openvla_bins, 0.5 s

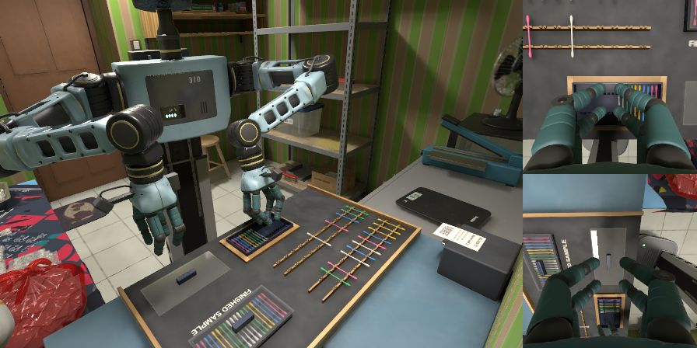R -192 125 563, 4 90 43, -68 -29 67, 26, tips 19 -21 131, 19 21 131, -19 21 131, -19 -21 131. L 17 111 743, 27 95 18, -73 32 -60, 11, tips 19 14 131, 19 -13 131, -19 -13 131, -19 13 131. Base. Camera 492, -4 -90 -43

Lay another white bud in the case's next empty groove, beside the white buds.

128 128 128 128 128 128 60 128 128 128 128 128 128 128 128 128 128 128 128 195 138 119 110 136 113 20 128 127 128 128 129 128 128 128 128 128 128 128 128 128 128
